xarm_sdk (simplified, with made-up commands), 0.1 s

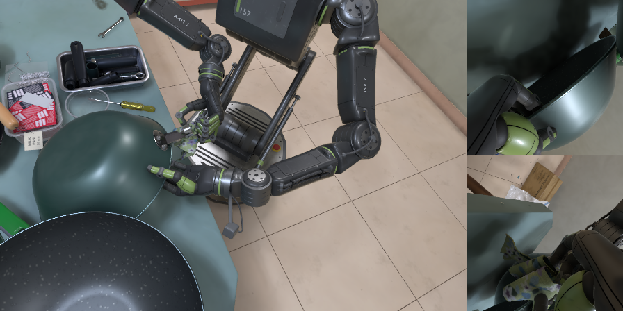R 467 11 133, 93 -23 -27, 13 93 -35, 19, tips 16 22 107, 17 69 108, 6 44 74, -10 40 66, -21 39 59. L 608 17 162, 31 -85 42, -7 42 91, 0, tips 15 -41 123, 20 -53 125, 5 -52 125, -12 -55 121, -27 -59 108. Camera 849 244 750, -53 -15 -83, -48 86 16
right.set_servo_cartesian([466.8, 11.1, 133.4, -127.8, 63.7, -138.8])
right.set_gripper_position(168)
right.move_thumb(16.5, 22.4, 106.6)
right.move_index(17.0, 69.1, 107.8)
right.move_middle(6.4, 43.7, 73.7)
right.move_ring(-9.8, 39.9, 66.0)
right.move_little(-21.0, 39.3, 59.2)
left.set_servo_cartesian([608.1, 17.0, 162.0, 65.4, 4.1, 18.2])
left.set_gripper_position(0)
left.move_thumb(15.4, -41.0, 123.3)
left.move_index(19.6, -52.6, 124.7)
left.move_middle(5.3, -52.2, 124.6)
left.move_ring(-12.1, -55.3, 120.8)
left.move_little(-26.8, -59.2, 108.1)

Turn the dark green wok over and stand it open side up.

right.set_servo_cartesian([466.5, 11.1, 133.6, -127.8, 63.7, -138.8])
right.set_gripper_position(135)
right.move_thumb(17.2, 24.5, 106.5)
right.move_index(17.5, 64.0, 107.7)
right.move_middle(6.4, 43.7, 73.9)
right.move_little(-20.7, 39.3, 59.2)
left.set_servo_cartesian([608.2, 16.5, 162.8, 65.5, 4.6, 18.1])
left.move_thumb(21.0, -75.9, 103.3)
left.move_index(19.7, -33.4, 114.8)
left.move_middle(5.0, -40.1, 117.6)
left.move_ring(-11.3, -50.4, 118.6)
left.move_little(-27.1, -57.2, 107.9)
